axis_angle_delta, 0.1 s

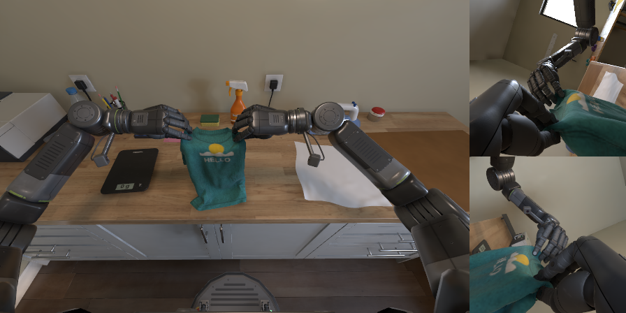R 448 -11 1152, 37 66 -65, -33 75 57, 0, tips 17 39 125, 27 52 126, 5 51 127, -13 47 122, -28 49 109. L 449 138 1151, 37 -67 -65, 34 75 -58, 0, tips 16 -38 126, 23 -53 126, 4 -53 126, -12 -47 121, -28 -49 110. Base. Head 0 48. Camera 71 1 1481, 67 0 -74, 0 -100 0

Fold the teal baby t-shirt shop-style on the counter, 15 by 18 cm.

right position: 2.2 0.0 -2.2; rotation: -0.72 0.50 -0.47 2.1; thumb: 0.0 2.3 -1.0; index: -0.7 -1.5 -0.6; middle: 0.0 -0.8 -0.4; ring: 0.0 0.1 0.0; little: 0.0 0.1 0.0
left position: 2.2 0.0 -2.3; rotation: 0.81 0.43 0.41 2.5; thumb: 0.2 -2.7 -1.1; index: -0.4 1.7 -0.7; middle: 0.0 0.8 -0.4; ring: 0.0 0.0 0.0; little: 0.0 0.0 0.0
base: 0.0 0.0 0.0
head: -0.2 -0.1
